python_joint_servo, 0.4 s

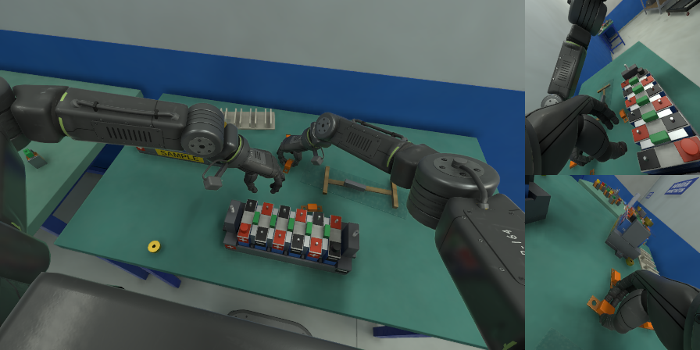R joints 71 7 -100 44 117 -41 -56, 597 32 870, 0 0 -100, 23 97 0, 17, tips 13 24 105, 20 53 106, 6 54 106, -8 34 56, -18 33 50. L joints 89 52 -106 125 78 -38 3, 403 73 1007, -1 -2 -100, -31 95 -2, 28, tips 13 -19 105, 20 -59 105, 6 -60 105, -8 -33 55, -18 -33 50. Torso joints 806. Base. Head 12 55. Camera 125 17 1465, 56 12 -82, 21 -98 0
right.servo_j([1.235, 0.117, -1.745, 0.775, 2.040, -0.721, -0.977])
right.gripper.move(0.017)
right.move_thumb(0.013, 0.024, 0.105)
right.move_index(0.020, 0.053, 0.106)
right.move_middle(0.006, 0.054, 0.106)
right.move_ring(-0.008, 0.034, 0.056)
right.move_little(-0.018, 0.033, 0.050)
left.servo_j([1.561, 0.911, -1.859, 2.188, 1.368, -0.670, 0.060])
left.gripper.move(0.028)
left.move_thumb(0.013, -0.019, 0.105)
left.move_index(0.020, -0.059, 0.105)
left.move_middle(0.006, -0.060, 0.105)
left.move_ring(-0.008, -0.033, 0.055)
left.move_little(-0.018, -0.033, 0.050)
torso.move(0.806)
base.move(0.000, 0.000, 0.000)
head.move(0.210, 0.959)

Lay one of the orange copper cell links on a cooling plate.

right.servo_j([1.232, 0.115, -1.744, 0.770, 2.040, -0.721, -0.980])
right.gripper.move(0.000)
right.move_thumb(0.014, 0.033, 0.102)
right.move_index(0.019, 0.046, 0.104)
right.move_middle(0.005, 0.049, 0.104)
right.move_ring(-0.008, 0.034, 0.054)
right.move_little(-0.018, 0.033, 0.049)
left.servo_j([1.561, 0.953, -1.841, 2.127, 1.180, -0.716, 0.409])
left.move_middle(0.005, -0.060, 0.105)
left.move_ring(-0.008, -0.034, 0.054)
left.move_little(-0.017, -0.033, 0.050)
torso.move(0.807)
head.move(0.213, 0.959)
